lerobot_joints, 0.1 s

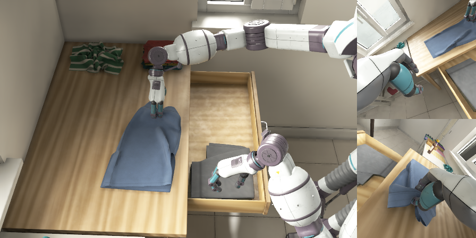R joints 77 43 -58 62 104 -72 -77, 805 -313 193, 1 5 -100, 13 99 5, 5, tips 23 49 151, 30 74 154, 6 73 153. L joints 37 28 -20 138 19 -107 35, 551 165 330, 0 0 -100, -100 0 0, 45, tips 22 -25 153, 30 -91 154, 6 -91 155. Torso joints 495. Base. Camera 749 1031 1618, -2 -67 -74, -100 1 1
{"right_j1.pos": 77.1, "right_j2.pos": 42.6, "right_j3.pos": -58.5, "right_j4.pos": 61.7, "right_j5.pos": 104.4, "right_j6.pos": -72.0, "right_j7.pos": -77.3, "right_grip.pos": 4, "right_thumb_x.pos": 23.2, "right_thumb_y.pos": 48.6, "right_thumb_z.pos": 151.1, "right_index_x.pos": 30.2, "right_index_y.pos": 73.8, "right_index_z.pos": 154.2, "right_middle_x.pos": 6.0, "right_middle_y.pos": 73.4, "right_middle_z.pos": 153.4, "left_j1.pos": 37.3, "left_j2.pos": 28.5, "left_j3.pos": -19.7, "left_j4.pos": 138.3, "left_j5.pos": 18.6, "left_j6.pos": -106.8, "left_j7.pos": 35.4, "left_grip.pos": 38, "left_thumb_x.pos": 21.6, "left_thumb_y.pos": -25.4, "left_thumb_z.pos": 153.3, "left_index_x.pos": 29.8, "left_index_y.pos": -90.6, "left_index_z.pos": 154.4, "left_middle_x.pos": 5.5, "left_middle_y.pos": -90.9, "left_middle_z.pos": 154.6, "t1.pos": 495.3, "forward.pos": 0.0, "left.pos": 0.0, "turn_left.pos": 0.0}

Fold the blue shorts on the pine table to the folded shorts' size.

{"right_j1.pos": 77.4, "right_j2.pos": 42.5, "right_j3.pos": -58.5, "right_j4.pos": 62.2, "right_j5.pos": 104.3, "right_j6.pos": -72.0, "right_j7.pos": -76.5, "right_grip.pos": 0, "right_thumb_x.pos": 25.4, "right_thumb_y.pos": 74.5, "right_thumb_z.pos": 139.9, "right_index_x.pos": 29.6, "right_index_y.pos": 53.8, "right_index_z.pos": 146.1, "right_middle_x.pos": 6.5, "right_middle_y.pos": 64.6, "right_middle_z.pos": 149.5, "left_j1.pos": 37.3, "left_j2.pos": 28.5, "left_j3.pos": -19.7, "left_j4.pos": 138.3, "left_j5.pos": 18.6, "left_j6.pos": -106.8, "left_j7.pos": 35.4, "left_grip.pos": 38, "left_thumb_x.pos": 21.7, "left_thumb_y.pos": -25.5, "left_thumb_z.pos": 153.3, "left_index_x.pos": 29.8, "left_index_y.pos": -90.6, "left_index_z.pos": 154.4, "left_middle_x.pos": 5.6, "left_middle_y.pos": -90.5, "left_middle_z.pos": 154.6, "t1.pos": 495.3, "forward.pos": 0.0, "left.pos": 0.1, "turn_left.pos": 0.0}
